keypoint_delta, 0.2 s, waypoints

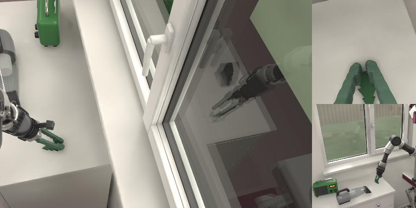R -164 1155 553, 48 86 15, 29 1 -96, 6. Camera 1174, 14 83 55, 99 -16 0

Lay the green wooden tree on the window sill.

R501482501500501496497501504
